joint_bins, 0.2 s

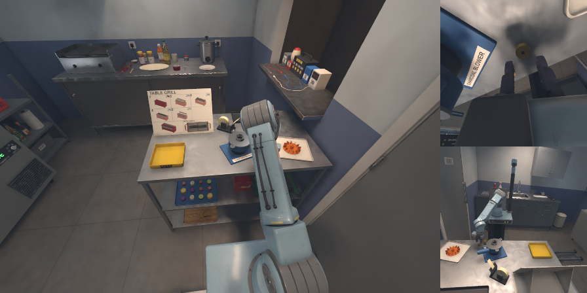R joints -6 56 -33 89 24 54 -32, 622 -137 913, 1 0 -100, -41 -91 0, 34. Torso joints 591. Base. Head -6 44. Camera 21 176 1582, 71 -7 -70, -10 -100 0

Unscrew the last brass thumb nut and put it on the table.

114 131 105 125 139 146 194 121 128 128 128 128 128 128
